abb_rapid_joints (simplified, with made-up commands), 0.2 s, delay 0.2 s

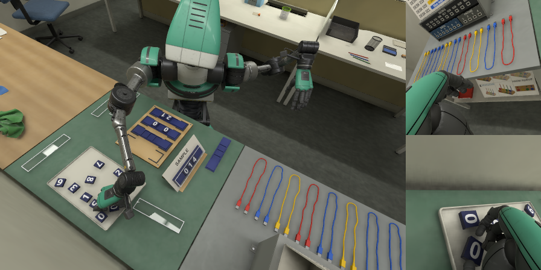R joints 121 17 -116 42 77 -89 102, 749 -283 6, 0 0 -100, 22 -97 0, 25, tips 17 19 106, 17 74 108, 6 44 74, -10 41 66, -22 39 60. L joints 131 123 -57 125 108 -100 6, 301 459 215, 0 0 -100, -100 0 0, 96, tips 15 12 123, 21 -106 124, 4 -106 125, -13 -107 122, -28 -104 102. Torso joints 85. Base. Camera 973 -14 821, -59 8 -81, 1 100 9
T_ROB_R: MoveAbsJ [121.3,16.6,-116.5,42.1,77.5,-88.7,101.7], v10, fine, tool0;
T_ROB_R: g_MoveTo 24.7;
T_ROB_R: Set_thumb [16.6,19.2,106.2];
T_ROB_R: Set_index [16.5,74.1,107.8];
T_ROB_R: Set_middle [6.4,43.7,74.1];
T_ROB_R: Set_ring [-9.8,40.6,65.7];
T_ROB_R: Set_little [-21.5,39.1,59.6];
T_ROB_L: MoveAbsJ [131.2,122.8,-57.0,124.5,108.5,-99.7,6.0], v10, fine, tool0;
T_ROB_L: g_MoveTo 96.0;
T_ROB_L: Set_thumb [15.1,12.0,123.1];
T_ROB_L: Set_index [21.1,-105.7,124.2];
T_ROB_L: Set_middle [4.0,-106.3,125.3];
T_ROB_L: Set_ring [-12.5,-106.9,121.6];
T_ROB_L: Set_little [-28.1,-104.4,102.2];
Set_torso [85.0];
Set_base [0.0,0.0,0.0];

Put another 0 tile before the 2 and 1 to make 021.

T_ROB_R: MoveAbsJ [121.2,16.5,-116.4,42.0,77.5,-88.7,101.7], v10, fine, tool0;
T_ROB_R: g_MoveTo 15.8;
T_ROB_R: Set_thumb [16.6,24.0,106.2];
T_ROB_R: Set_index [16.9,65.8,107.8];
T_ROB_R: Set_middle [6.4,43.8,74.2];
T_ROB_R: Set_ring [-9.8,40.5,65.8];
T_ROB_R: Set_little [-21.4,39.1,59.7];
Set_base [0.1,0.0,0.0];
